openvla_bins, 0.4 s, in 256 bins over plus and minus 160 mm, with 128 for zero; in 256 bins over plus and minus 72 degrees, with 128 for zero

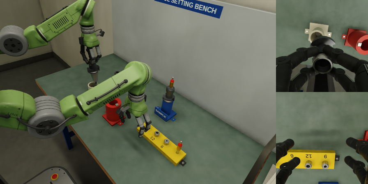R -17 137 740, -6 78 62, -71 -47 52, 88, tips 18 -55 147, 18 49 147, -18 49 147, -18 -49 147. L -231 -153 883, -5 78 62, 76 44 -48, 4, tips 22 8 143, 18 -12 145, -18 -9 144, -18 13 145. Base. Camera 712, 5 -78 -62

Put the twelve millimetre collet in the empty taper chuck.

176 142 162 128 128 128 119 128 136 128 128 117 128 128 117 128 128 139 128 173 160 90 127 151 146 0 128 130 129 128 126 129 128 126 130 128 130 130 128 128 128
